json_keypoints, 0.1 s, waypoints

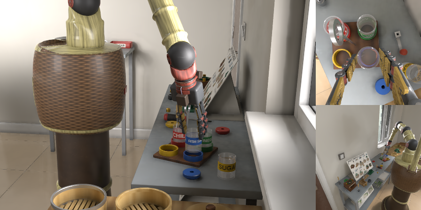R 494 -475 113, 16 31 -94, 90 -43 1, 52. Camera 472 -1832 603, -7 96 -29, 100 7 1
{"arm": {"points": [475.0, -512.1, 225.7, 460.9, -459.5, 112.9, 526.3, -490.3, 113.5]}}

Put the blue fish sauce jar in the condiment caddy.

{"arm": {"points": [475.7, -513.2, 218.1, 465.9, -462.4, 105.4, 522.7, -489.2, 105.8]}}
